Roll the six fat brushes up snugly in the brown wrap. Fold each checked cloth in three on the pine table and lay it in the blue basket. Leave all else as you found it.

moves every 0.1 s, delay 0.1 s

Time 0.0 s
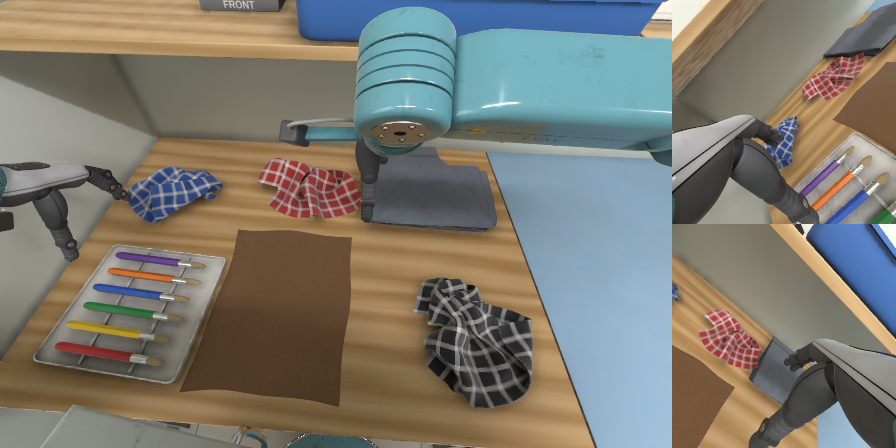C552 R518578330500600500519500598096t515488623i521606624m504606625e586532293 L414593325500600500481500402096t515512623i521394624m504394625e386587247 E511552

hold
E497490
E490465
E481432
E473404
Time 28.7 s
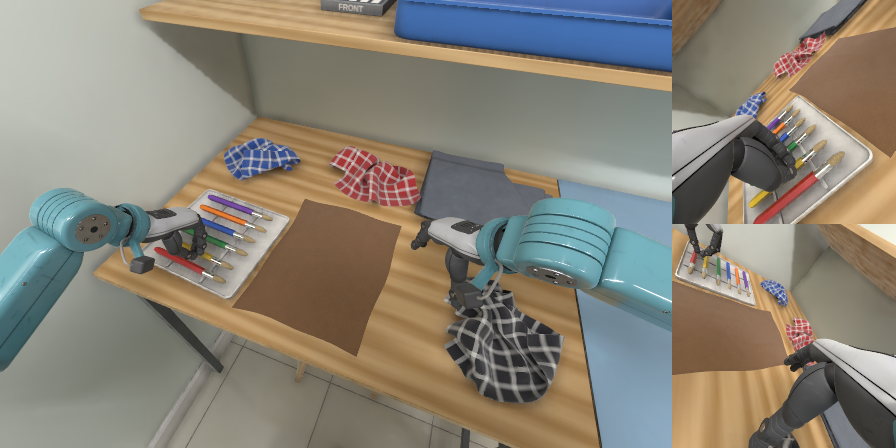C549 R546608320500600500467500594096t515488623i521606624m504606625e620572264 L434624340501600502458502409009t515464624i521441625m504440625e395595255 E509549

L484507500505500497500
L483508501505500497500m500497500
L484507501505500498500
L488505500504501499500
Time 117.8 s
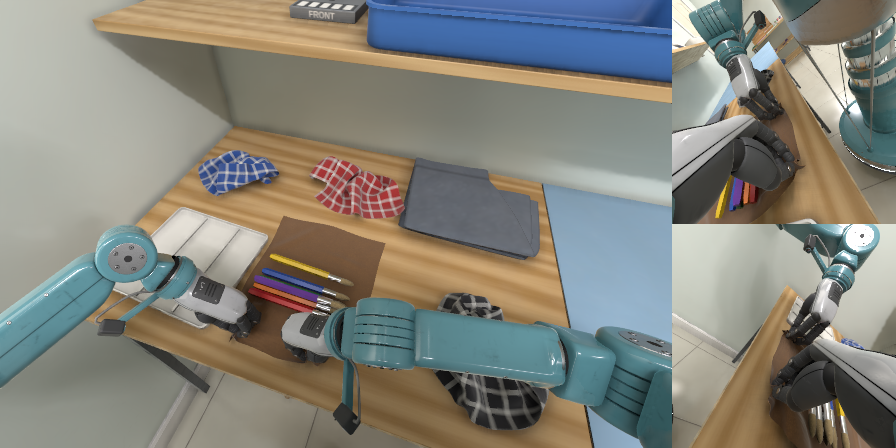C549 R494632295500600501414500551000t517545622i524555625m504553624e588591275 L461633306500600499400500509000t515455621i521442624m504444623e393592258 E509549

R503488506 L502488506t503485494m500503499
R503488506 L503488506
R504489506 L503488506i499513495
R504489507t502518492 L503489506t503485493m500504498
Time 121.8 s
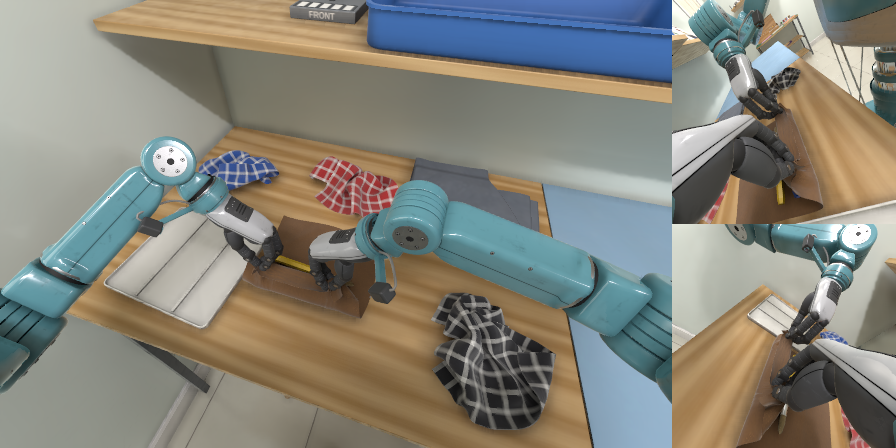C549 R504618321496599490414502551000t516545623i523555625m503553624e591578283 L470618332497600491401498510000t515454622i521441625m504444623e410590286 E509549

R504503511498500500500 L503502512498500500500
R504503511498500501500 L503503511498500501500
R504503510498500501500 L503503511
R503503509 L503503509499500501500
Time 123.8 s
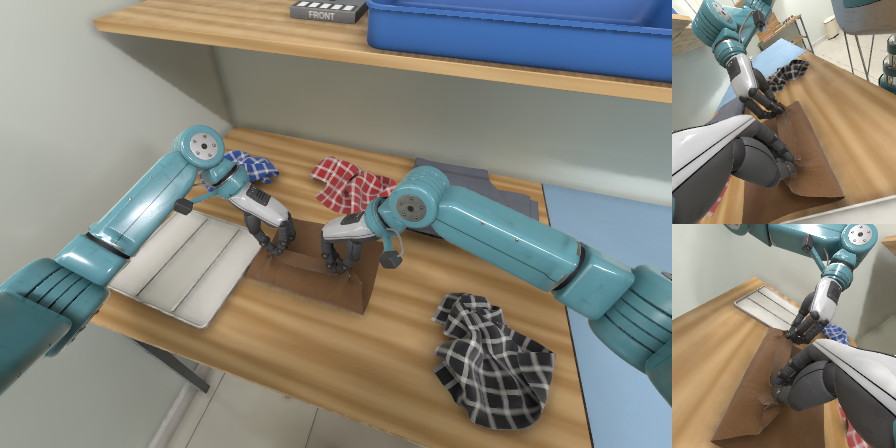C549 R508623331496599486414504551000t516545623i523555625m503553624e588578284 L474623342496599486401497510000t515454622i521441625m504444623e420588294 E509549

R501506504500500501500 L501506504
R501505503 L501505503
R501503502500500500500 L501503502
L500502501
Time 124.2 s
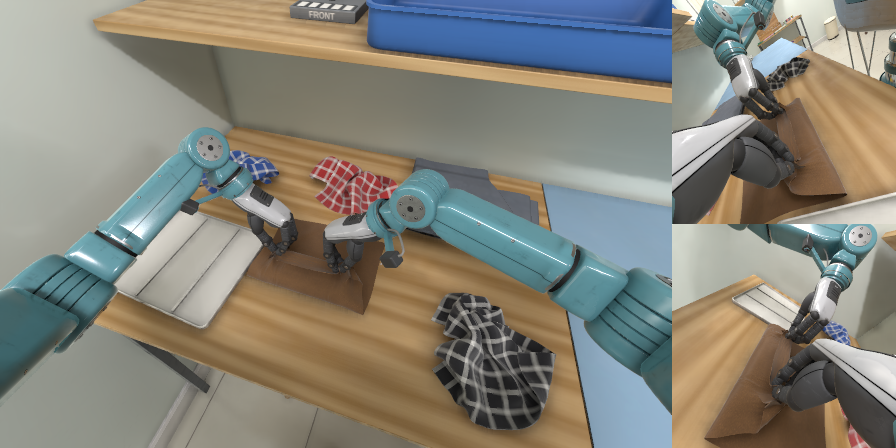C549 R508626333495599486414503551000t516545623i523555625m503553624e588578284 L474626344496599485401497510000t515454622i521441625m504444623e421588295 E509549

hold
hold
hold
hold
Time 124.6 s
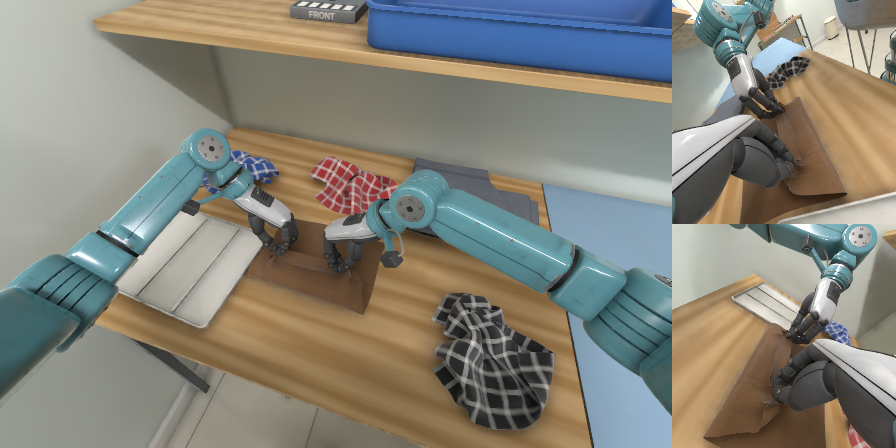C549 R508626333495599486414503551000t516545623i523555625m503553624e588578284 L474626344496599485401497510000t515454622i521441625m504444623e421588295 E509549

Rt502514493i498487494m501497498 Lt503489495i500511496m500503499
Rt500501498i498497498m501504500 Lt502501499i500504498m500497500
Rt500488501i498507500m501511501 Lt501514502i500496500m500492501
Rt500484502i499510500m500512501 Lt500517503i500493501m500491502
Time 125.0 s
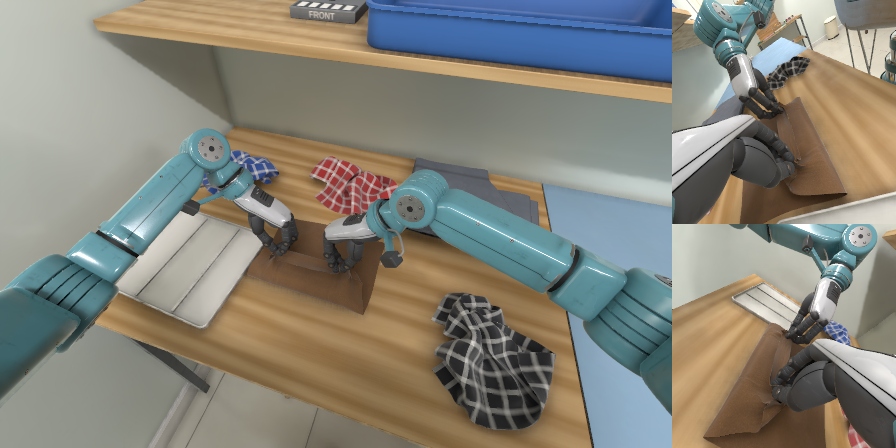C549 R508626333495599486414503551000t515542622i521556625m504557624e588578284 L474626344496599485401497510001t515457622i521442624m504441624e421588295 E509549

Rt500483502i500511500m500509501 Lt500517503i500492502
Rt500491501i500505500 Lt500508501i500496501
Rt500497500m500501500
hold
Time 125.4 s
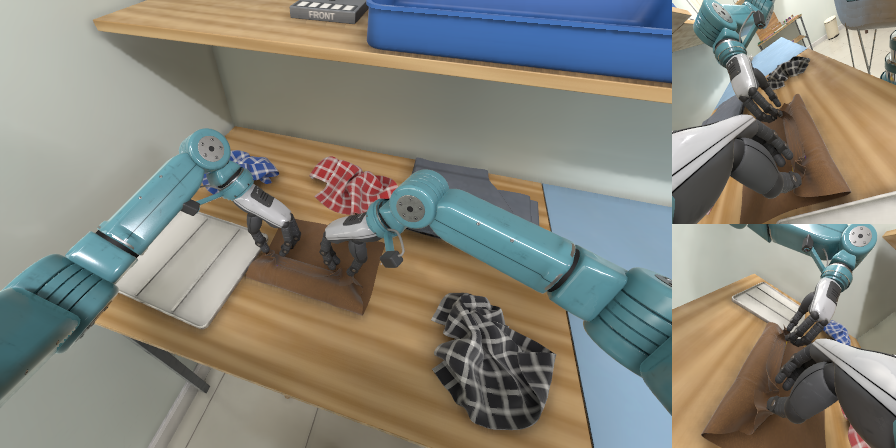C549 R508626333495599486414503551023t515527624i521566625m504566625e588578284 L474626344496599485401497510022t515472624i521435626m504435625e421588295 E509549

Rt500501500
hold
hold
hold
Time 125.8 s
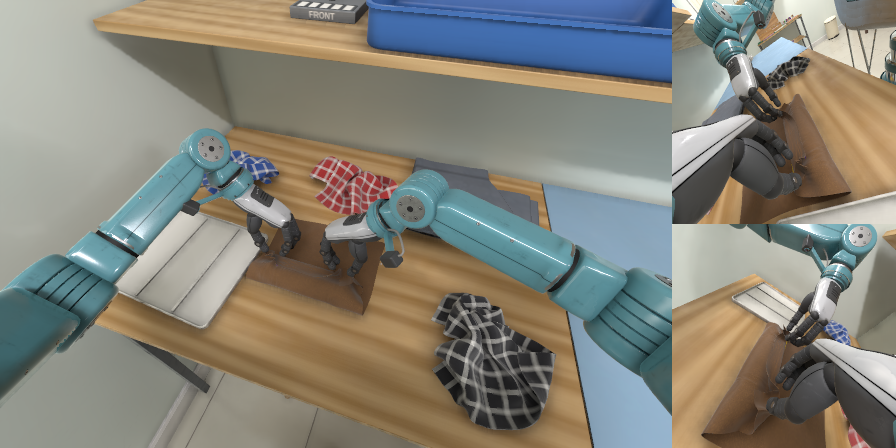C549 R508626333495599486414503551022t515528624i521565625m504566625e588578284 L474626344496599485401497510022t515472624i521435626m504435625e421588295 E509549

R501500501t500496500i500504500m500504500 L500499501t500503500i500497500m500497500
R502500503t500490500i500510500m500510500 L501499503t500508500i500491500m500491500
R503499506t500487500i500513500m500513500 L501499506t500513500i500487500m500486500
R504498507 L501498509m500489500
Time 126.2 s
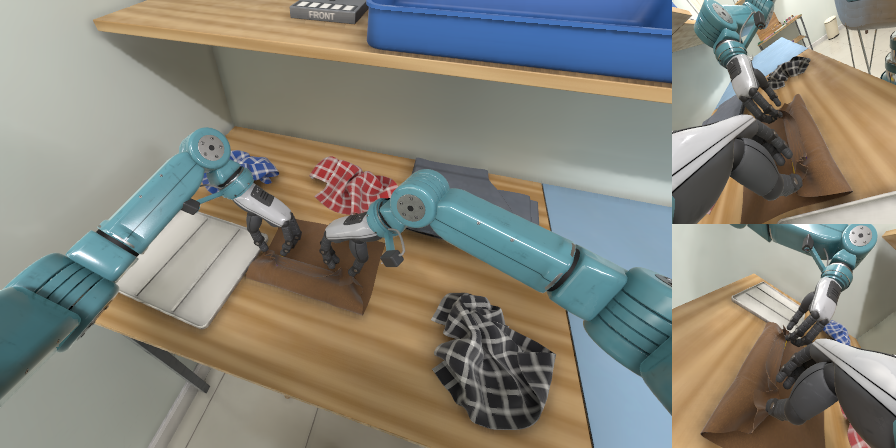C549 R509626334495599486414503551039t515520624i521574625m504574625e588578284 L474626346496599485401497510037t515479624i521427626m504427626e422587296 E509549

R504495507 L501495509501500500500i500494500
R504493506501500500500 L501493507
R503492505 L501492506502500500500
R503492505501500499500 L501492505
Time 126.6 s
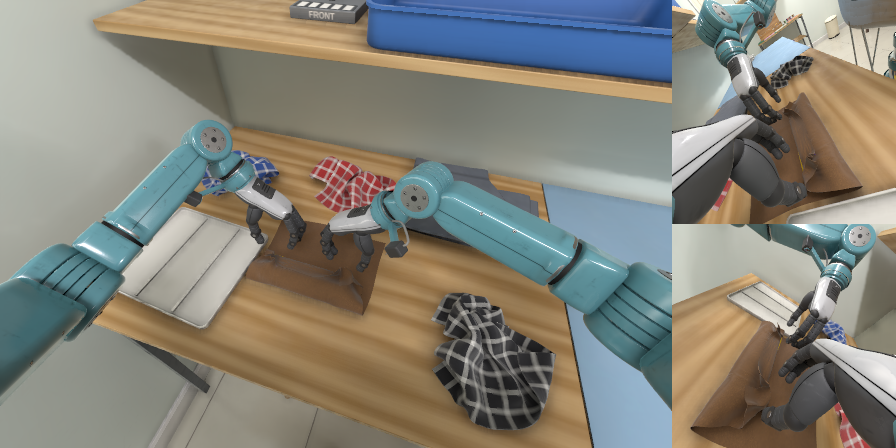C549 R511623337495599487414503551049t515515624i521579625m504579625e588576285 L475623349496599487401497510050t515485624i521421626m504421626e423585298 E509549

R503491504502500499500 L501490505502500500500
R502490503 L500489504
R501489503502500499500 L500490503502500500500
R500490502 L500491501502500499500
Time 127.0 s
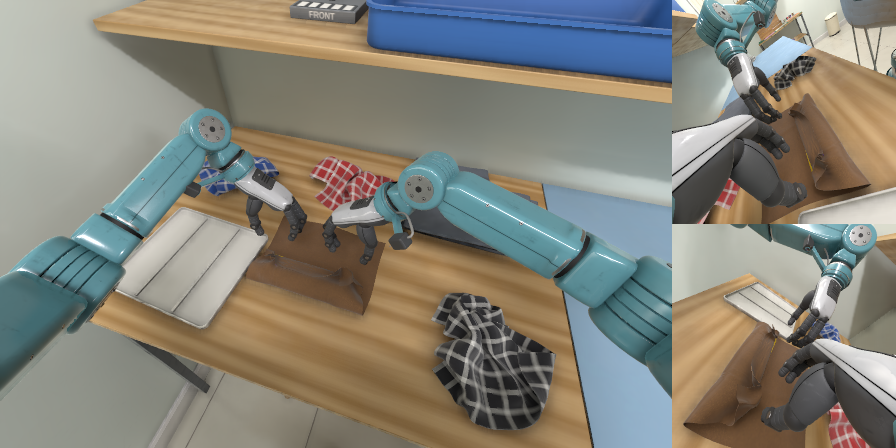C549 R512619339496599489414502551050t515515624i521579625m504579625e588574286 L475619351496599489401497510050t515485624i521421626m504421626e423583299 E509549

R500493501 L500493501
R500495500501499500500 L500495501
hold
R500499500500500500500
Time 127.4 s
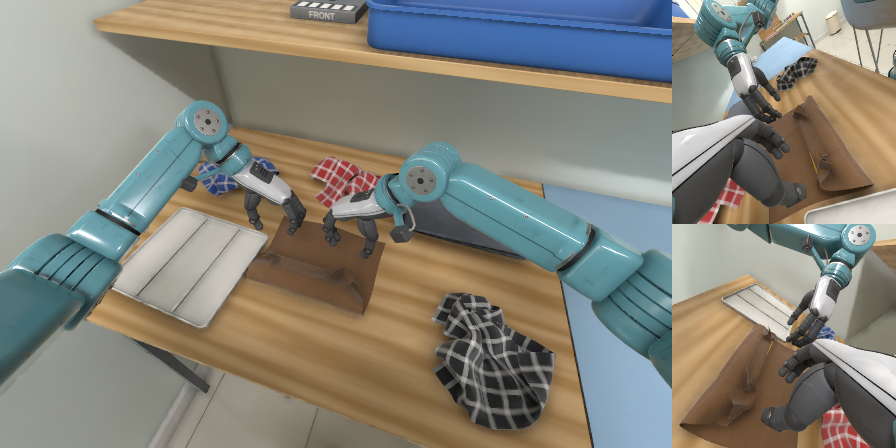C549 R512617339497599490414502550050t515515624i521579625m504579625e589573286 L475616351496599490400497510050t515485624i521421626m504421626e423583300 E509549

hold
hold
R500501497501500500500t500506500i500495500m500495500 L500500497501500500500t500494500i500505500m500505500
R500502494t500511500i500489500m500489500 L499501494
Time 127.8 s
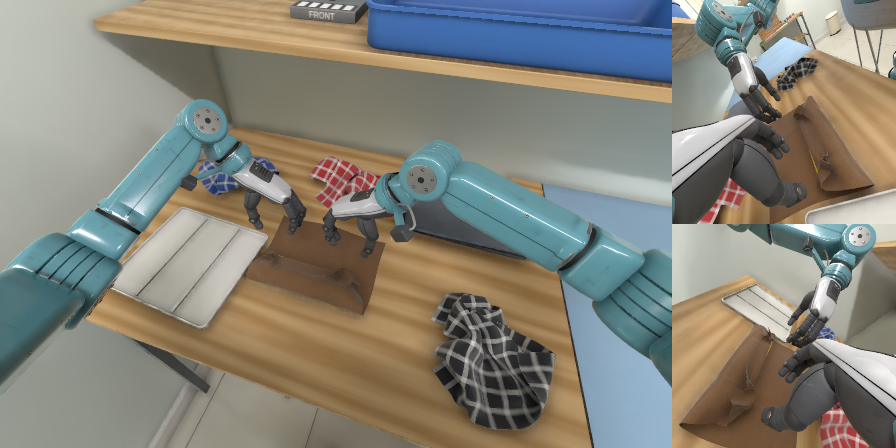C549 R512616339497599490414502551049t515515624i521579625m504579625e589573286 L475616351497599491401497510050t515485624i521421626m504421626e423583299 E509549

R500504490502500499500t500506500i500497500m500499500 L497502491502500499500i500506500m500505500
R500504487503500499500t500500501i500500501m500499500 L497502488503500499500t500496500i500506500m500505500
R500505484504500499500t500503500i500497500m500496500 L496502485503500499500t500496500m500505500
R500505482504500499500t500505499m500496499e511503493 L496502483504500498500
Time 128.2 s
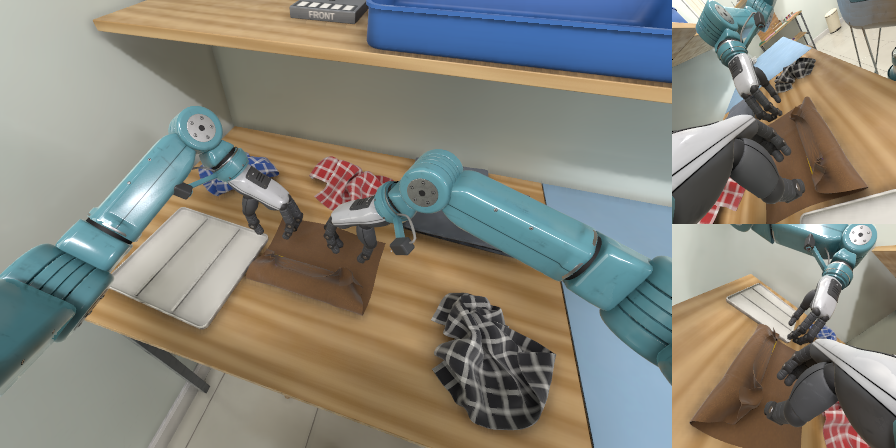C549 R512618334498600495414501551037t515521625i521573626m504573625e592575284 L474617346498600495400498510034t515478624i521429626m504429626e418586295 E509549

R500507483503501498500t501516496i500489497m500494498 L496503483504500498500t500495499i500505499m500502499
R500508485503500499500t500500499i500499500m500501500 L496504484503500499500t500499500i500501500m500501500
R500510489502500499500t500505499i500497499m500498500 L497506488502500499500
R500511494t499494502i500503501m500500501 L498508493
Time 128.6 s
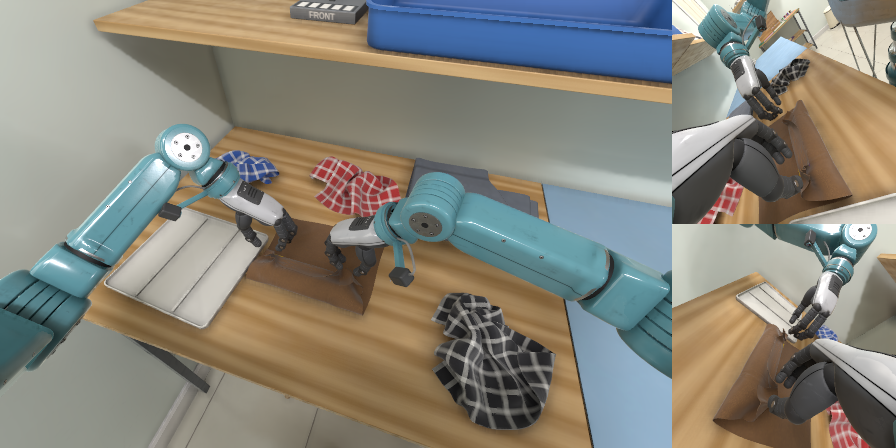C549 R512622327500600500414500551024t515529623i521567625m504569624e596578281 L472619340500600500400500509030t516476624i521432626m504431625e412590288 E509549

R500510498t500500501i500499500 L499508497i500499500
R500508500t501508498i500494499m500497499 L500506499500500500500
Rt500498501i500501501m500500501 L500503500
Rm500500501 L500501500
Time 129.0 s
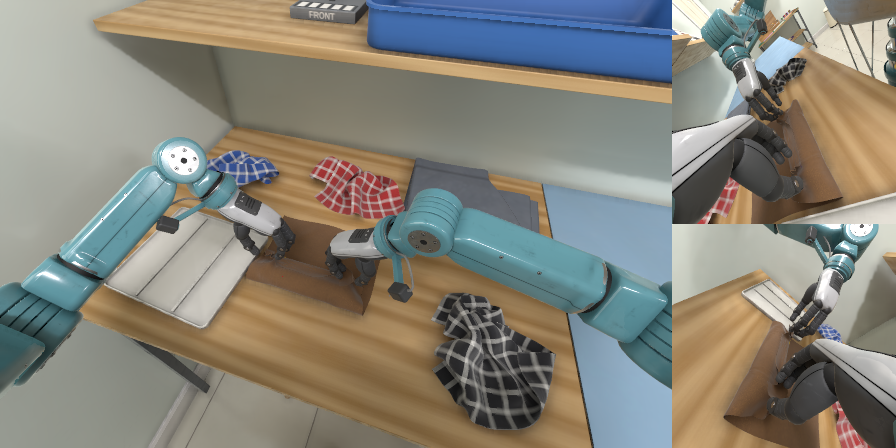C549 R512625327500600499414500551018t516532623i521563624m504567624e595579280 L472621339500600500400500509031t515476624i521431626m504431625e412591287 E509549

R500500500
hold
hold
hold
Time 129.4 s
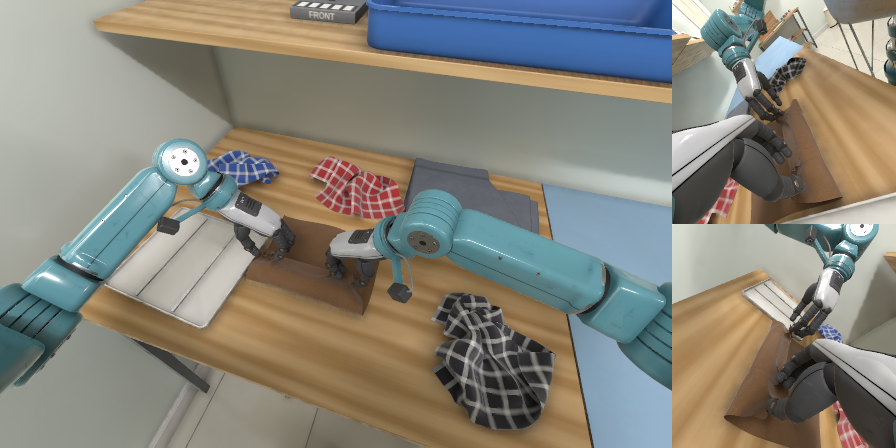C549 R512625327500600499414500551027t515526625i521568626m504568625e595579280 L472622339500600500400500509031t515476624i521431626m504431625e412591287 E509549

R500501500 L500501500
R500502500 L500503500
R500504500 L500504500
R500505500 L500505500
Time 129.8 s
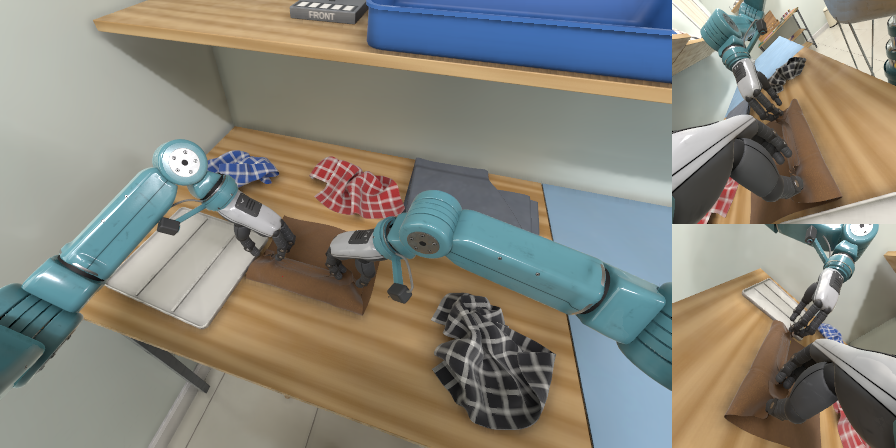C549 R512626327500600499414500551027t515526625i521568626m504568625e595579280 L472623339500600500400500509031t515476624i521431626m504431625e412591286 E509549

R500506500 L500506500
R500506500 L500506500
R500506500 L500506500
R500505500 L500505500
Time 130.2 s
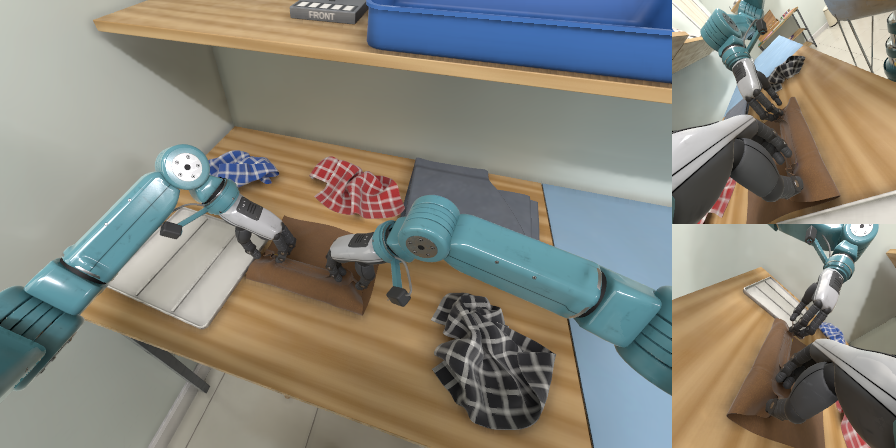C549 R512628327500600499414500551027t515526625i521568626m504568625e595580279 L472625339500600500400500509031t515476624i521431626m504431625e412592286 E509549

L500503500
R500501500
hold
Ri500501500
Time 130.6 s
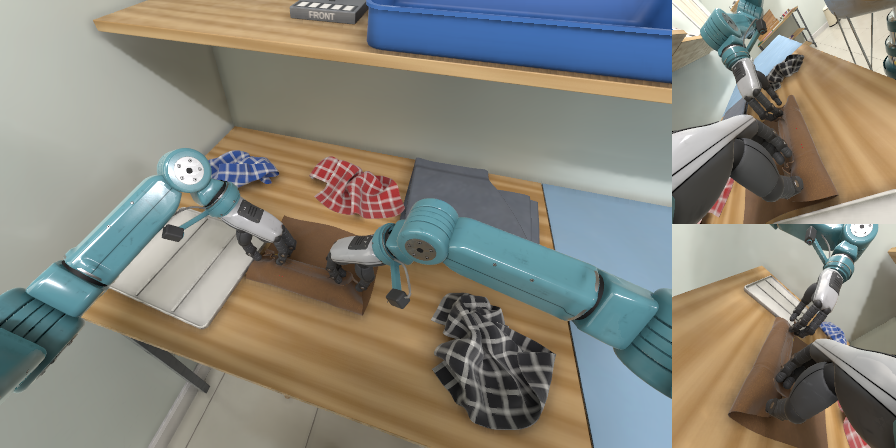C549 R512629327500600499414500551027t515526625i521568626m504568625e595581279 L472626339500600500400500509031t515476624i521431626m504431625e412592286 E509549

hold
hold
hold
R500499500t500506500i500495500m500495500 Lt500495500i500505500m500505500
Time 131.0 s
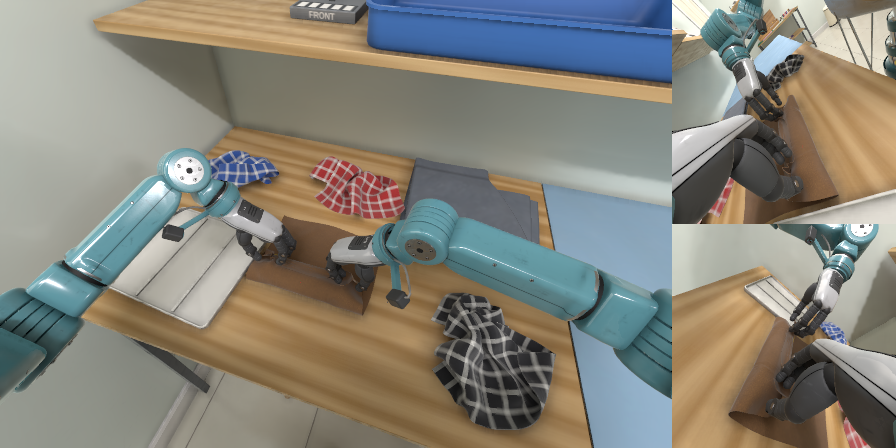C549 R512629327500600499414500551028t515526625i521568626m504568625e595581279 L472626339500600500400500509031t515476624i521431626m504431625e412592286 E509549

Ri500494500
R500499500t500506500i500494500m500494500 Lt500495500i500506500m500505500
Rt500506500i500494500m500494500 Lt500496500i500506500m500505500
Rt500506500i500494500m500494500 Lt500496500i500506500m500505500
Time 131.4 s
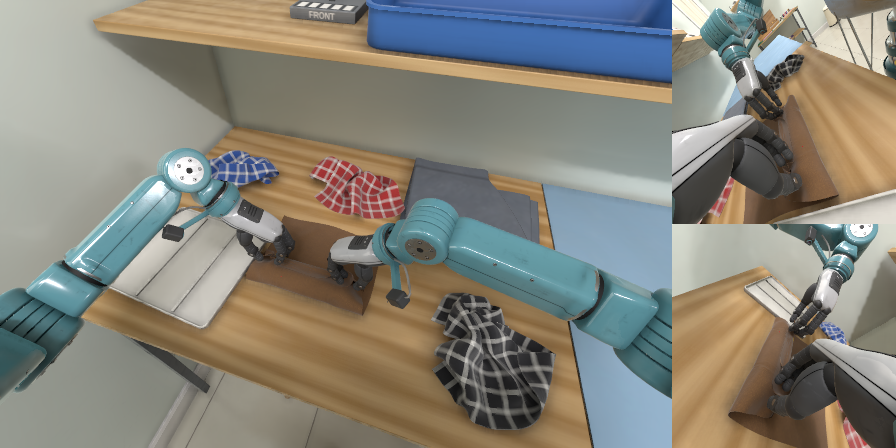C549 R512629327500600499414500551014t515533625i521562626m504561626e595581279 L472626339500600500400500509019t516471624i521437626m504437626e412592286 E509549

Rt500506500i500494500m500494500 Lt499496500i500506500m500506500
Rt500506500i500493500m500494500 Lt499496500i500506500m500506500
Rt500506500i500493500m500494500 Lt500495500i500506500m500506500
Rt500507499i500493499m500494499 Lt500495500i500506500m500506500
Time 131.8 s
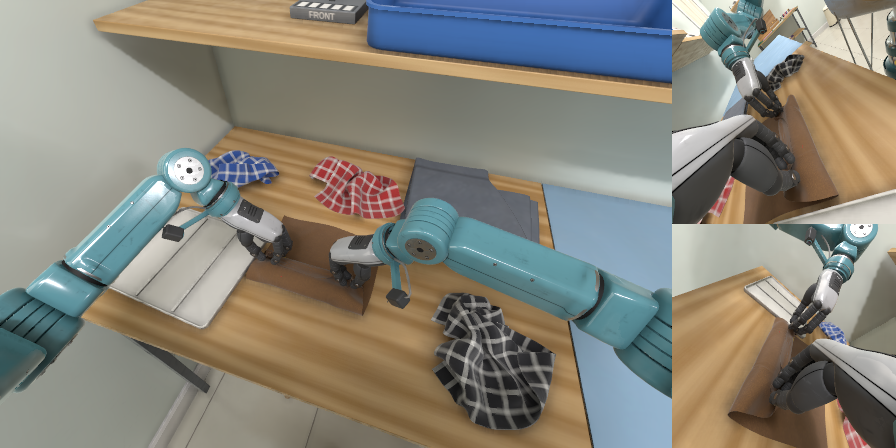C549 R512629327500600499414500551000t515540625i521554626m504554626e595581279 L472626339500600500400500509007t515466624i521445626m504444626e412592286 E509549

Rt500506499i500492498m500494499 Lt500495500i500507499m500506499
Rt500506499m500494499 Lt500495500i500507498m500506499
Rt500504499i500497499m500499499 Lt500494499m500506499
Rt501510496i499493497m500497498 Lt500493500m500505500
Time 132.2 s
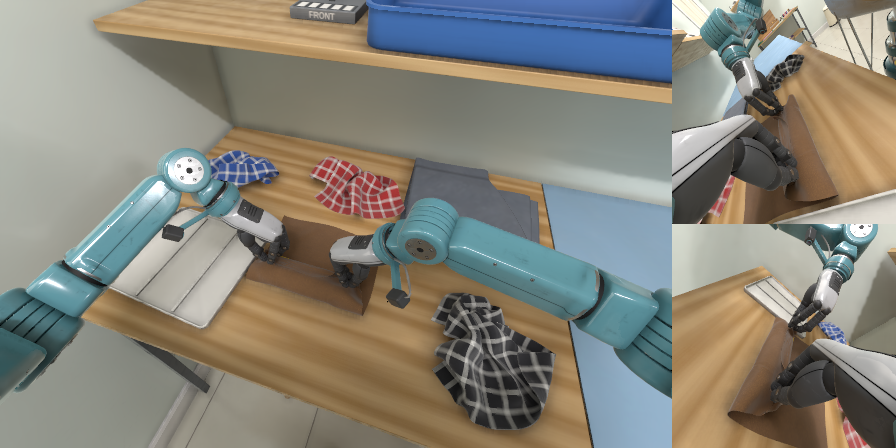C549 R512629327500600499414500551000t515541626i522550626m504550626e595581279 L472626339500600500400500509000t515462625i522451625m504450625e412592286 E509549

Rt502518494i498489496m501494497 Lt500493500
Rt502522491i498486494m501492496 Lt500492499
Lt500493497m500504498
Lt501486495i499506498m500506497
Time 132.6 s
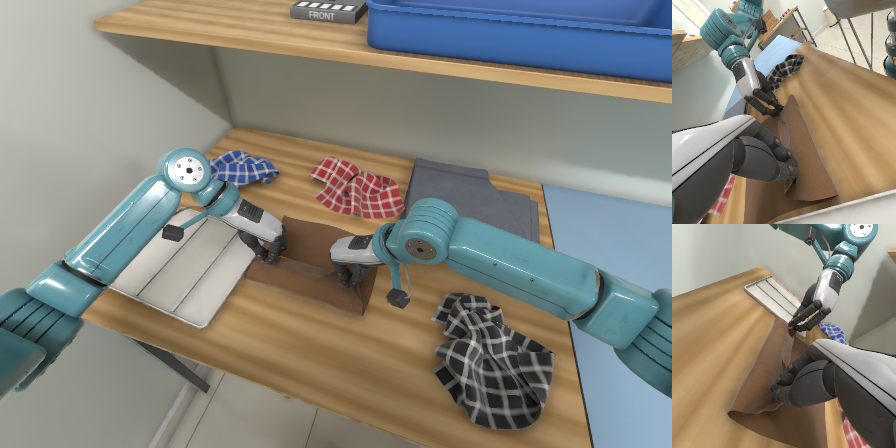C549 R512629327500600499414500551000t514542625i520549625m505550626e595581279 L472626339500600500400500509000t515460626i522451625m504451627e412592286 E509549

Lt502480492i498511496m501508496
Lt502479491i498513494m501508495
Lm501507496
Lt502480492
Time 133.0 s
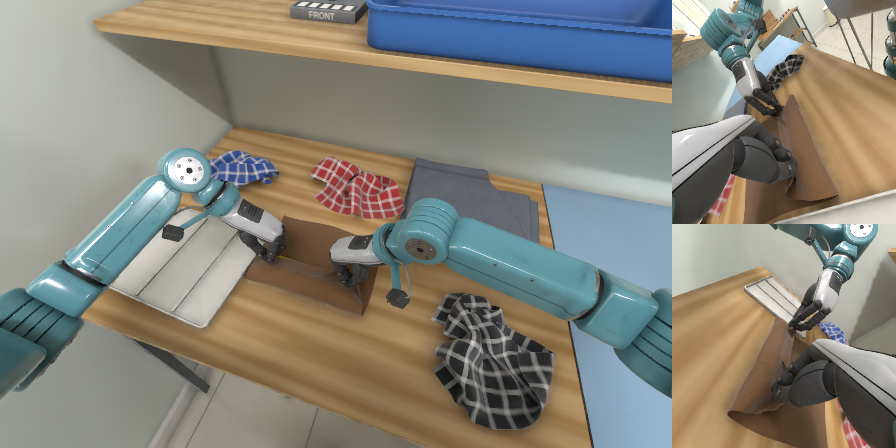C549 R512629327500600499414500551000t514542625i520549625m505550626e595581279 L472626339500600500400500509000t514455624i524452625m504456624e412592286 E509549

Li496511495
hold
hold
hold
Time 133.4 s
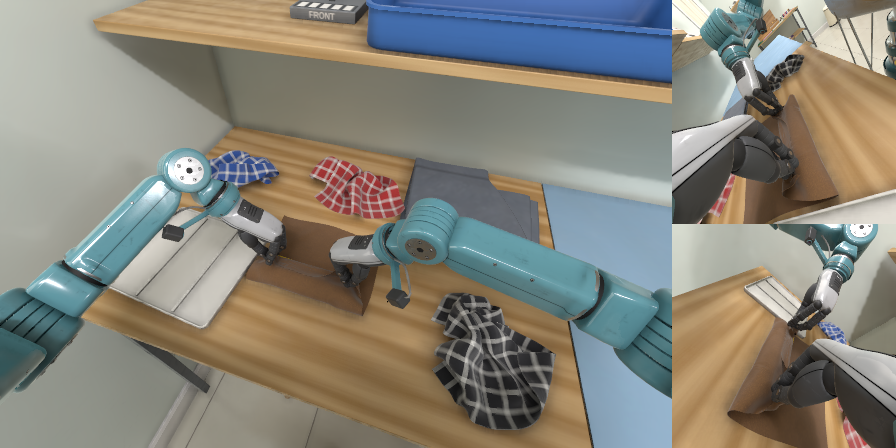C549 R512629327500600499414500551000t514542625i520549625m505550626e595581279 L472626339500600500400500509000t514453623i524451625m504456624e412592286 E509549

R500499501 L500500501
R501499502 L500500502499500500500
R501498503499500501500 L500500503498500500500
R502498503498500501500 L501499504498500501500
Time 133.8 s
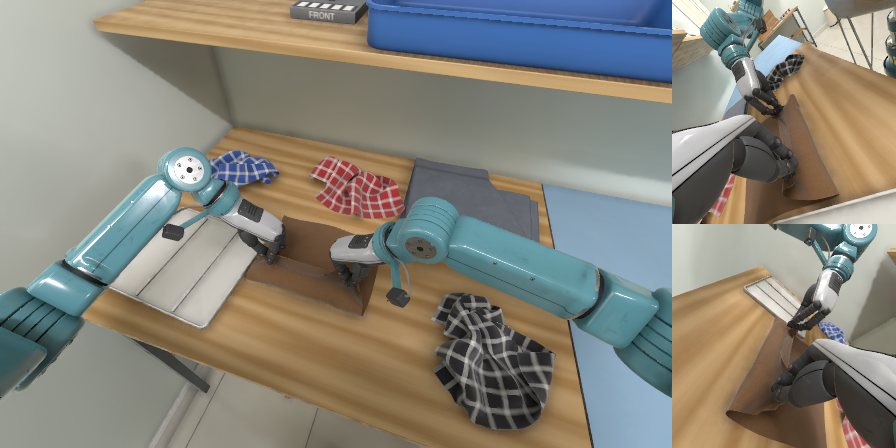C549 R512628328500600499414500551000t514542625i520549625m505550626e595580280 L472626340500600499400500509000t514453623i523451625m504456624e413591287 E509549

R502497504497500501500 L501499506497500501500
R503497505497500501500 L500499506497500501500
R503498506497500501500 L500500507497500501500
R503499506497500501500 L500500507497500501500
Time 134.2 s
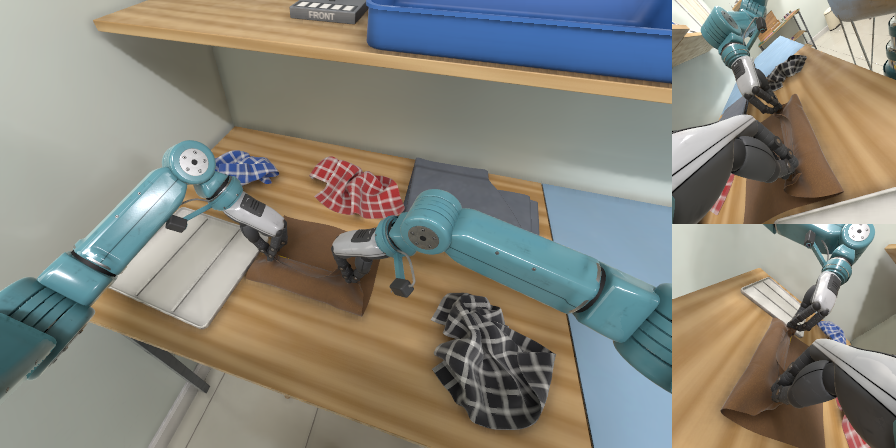C549 R513627329498600495414501551000t514542625i520549625m505550626e595579280 L472625342499600495400499509000t514453623i523451625m504456624e416590290 E509549

R503499505497500501500 L500501507497500501500
R504500505497500501500 L500501508497500501500
R503500506497500501500 L500501507497500501500
R503499506497500501500 L500500507497500501500
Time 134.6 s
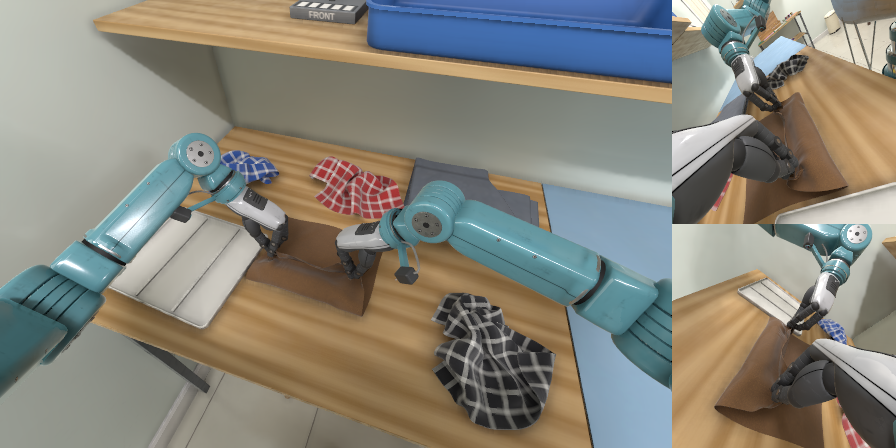C549 R514627331497600491414502551000t514542625i520549625m505550626e594578281 L472626345497600490400498509000t514453623i523451625m504456624e419588293 E509549

R503499506497500501500 L500501507497500501500
R504500506497500501500 L500501507497500501500
R504501506497500501500 L500502508497500502500
R504502505497500501500 L500502508497500502500
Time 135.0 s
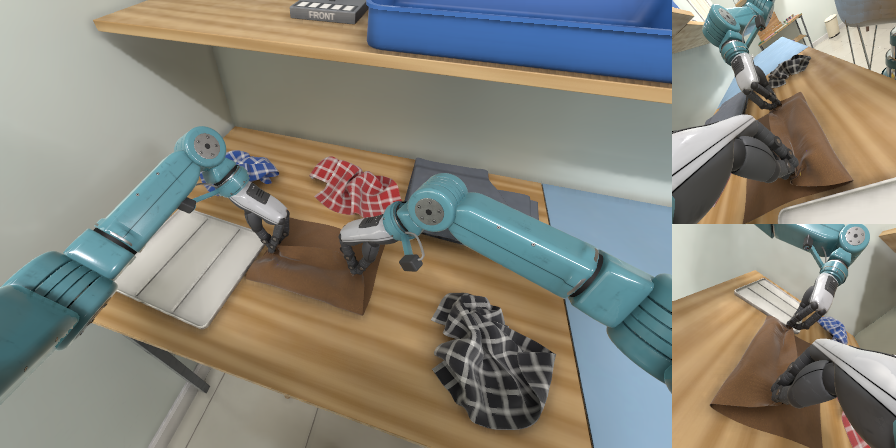C549 R516627334495599485414503551000t514542625i520549625m505550626e593578282 L472626348495599485401497510000t514453623i523451625m504456624e422586297 E509549

R504502505497500501500 L500503507497500501500
R504502505498500501500 L500503506
R502501504499500501500 L499501505499500501500
R501501502499500500500 L500501503499500501500
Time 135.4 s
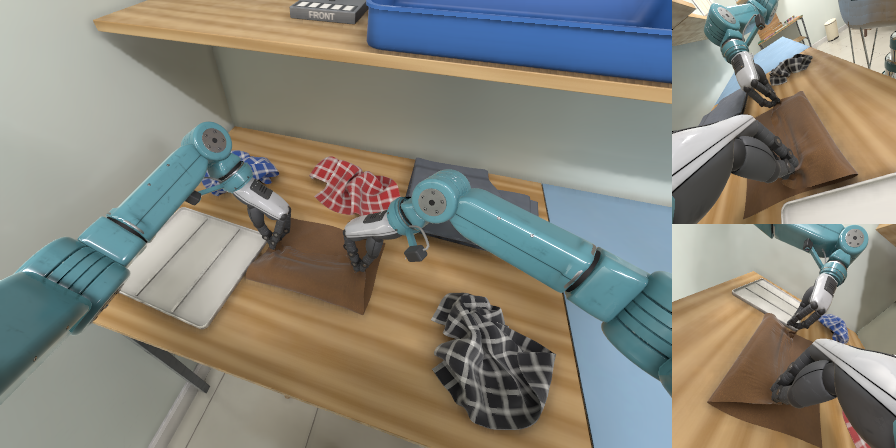C549 R517628336494598482414504551000t514542625i520549625m505550626e592578283 L472627350494598482401496510000t514453623i523451625m504456624e425584300 E509549

L500501502t501503501i498499500m500494501
hold
hold
Lt500499499i499504499m500497501
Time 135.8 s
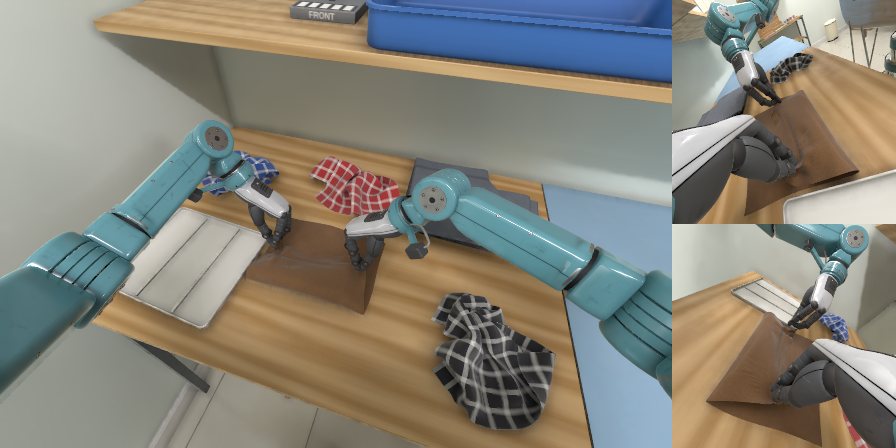C549 R517628336494598482414504551000t514542625i520549625m505550626e591578283 L472627351494598481401496510000t515454624i522447626m504452624e426583300 E509549

Lt500501499i499503499
Lm499497501
hold
R501500500
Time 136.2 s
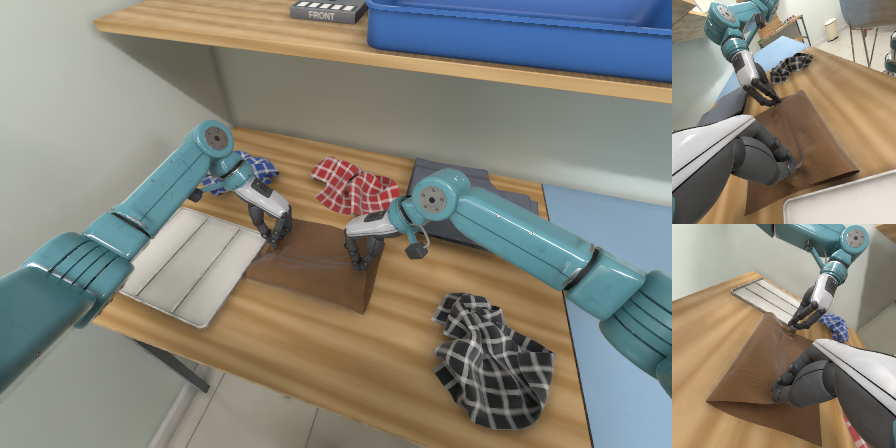C549 R517628336494598482414504551000t514542625i520549625m505550626e591578283 L472627351494598481401496510000t514456623i522450626m504452624e426583300 E509549

hold
Li501500500
Li501499500
Lm500501500
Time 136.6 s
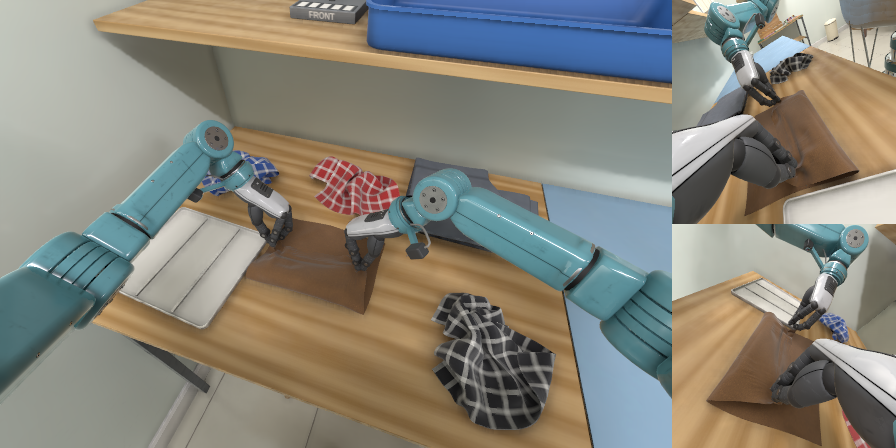C549 R518628336494598482414504551000t514542625i520549625m505550626e592578283 L472627351494598481401496510000t513458624i522451625m503449625e426583300 E509549

Lt501498499
Li500498500
hold
hold
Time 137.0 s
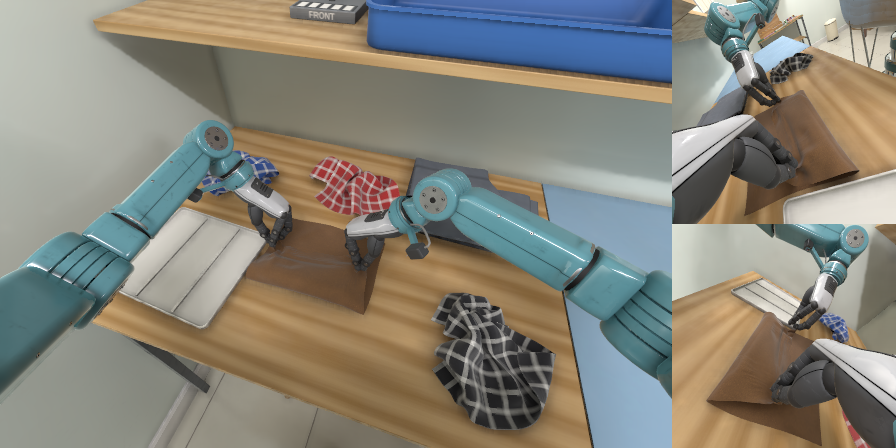C549 R518628336494598482414504551000t514542625i520549625m505550626e592578283 L472627351494598481401496510000t513458623i522451625m503450625e426583300 E509549

Li501498500
Lm501501500
hold
hold
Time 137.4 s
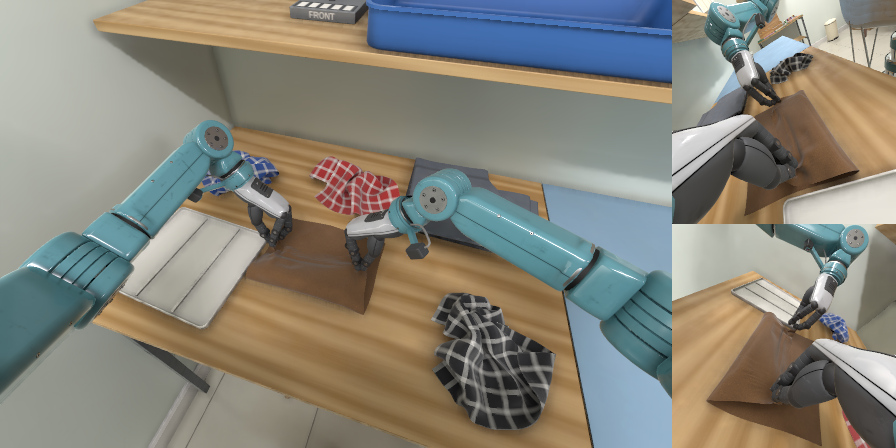C549 R518628336494598482414504551000t514542625i520549625m505550626e592578283 L472627351494598481401496510000t513458623i522452625m504450625e426583300 E509549

hold
Lm500501499
hold
hold
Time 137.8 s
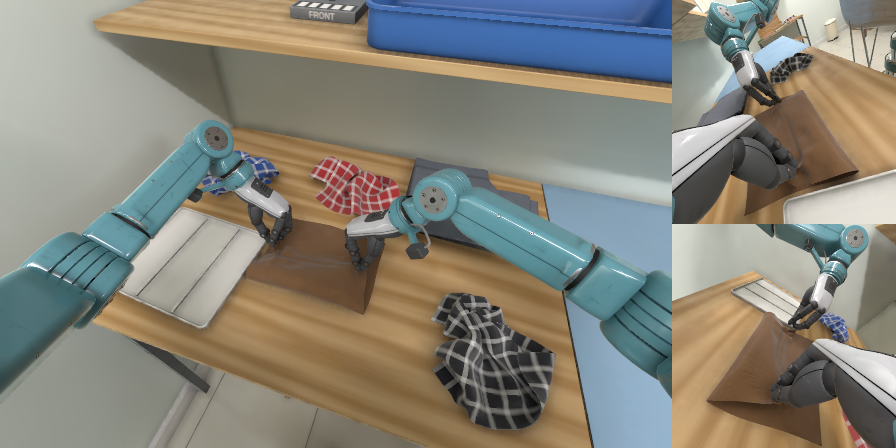C549 R518628336494598482414504551000t514542625i520549625m505550626e592578283 L472627351494598481401496510000t513458623i522452625m504450625e426583300 E509549

Li501497501
hold
Lt500498499
hold
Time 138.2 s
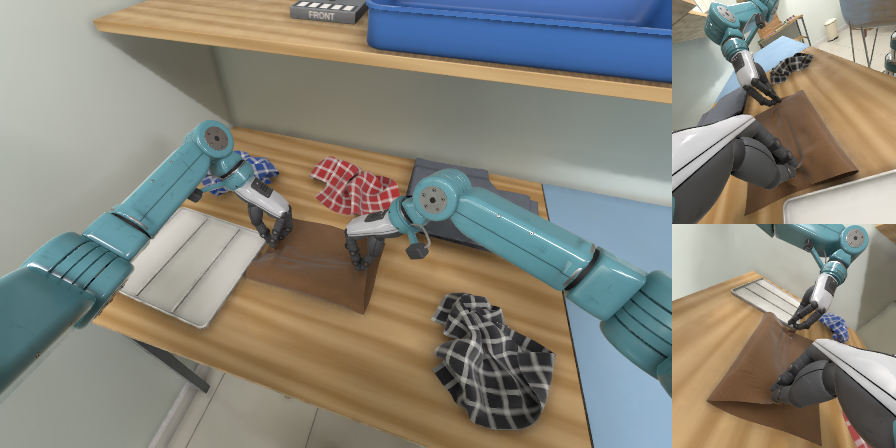C549 R518628336494598482414504551000t514542625i520549625m505550626e592578283 L472627351494598481401496510000t513458623i523450626m504450625e426583300 E509549

Li500499500
hold
hold
hold
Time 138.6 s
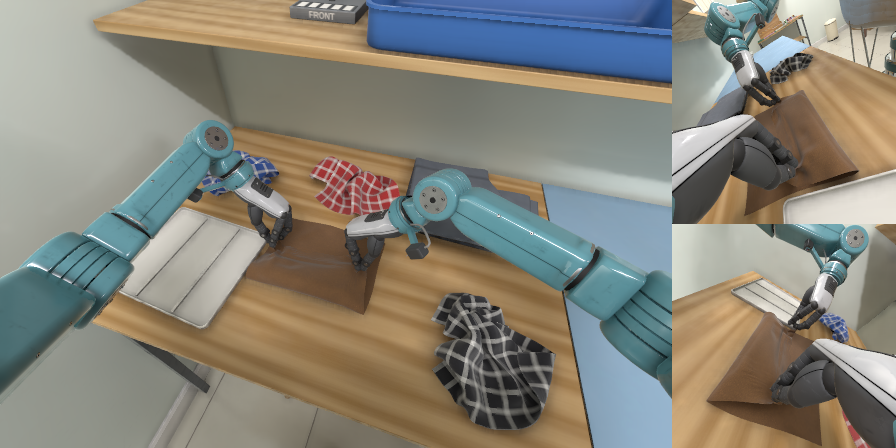C549 R518628336494598482414504551000t514542625i520549625m505550626e592578283 L472627351494598481401496510000t513458623i523451625m504450625e426583300 E509549

hold
hold
hold
hold
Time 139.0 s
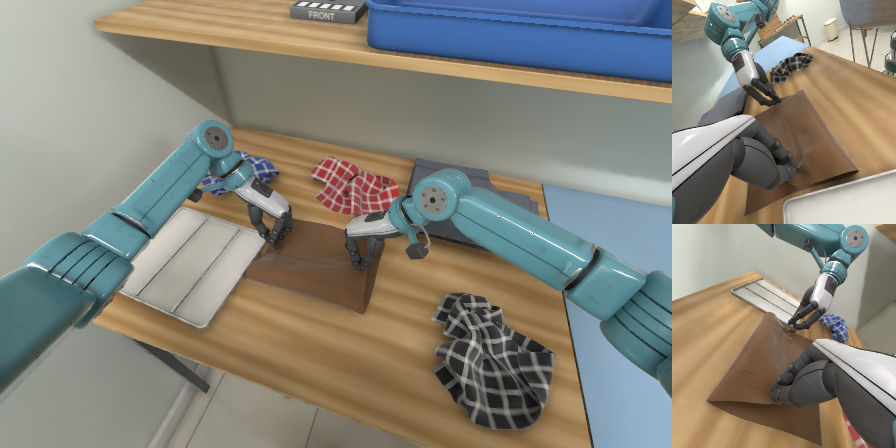C549 R518628336494598482414504551000t514542625i520549625m505550626e592578283 L472627351494598481401496510000t513458623i523452625m504450625e426583300 E509549

hold
hold
hold
hold
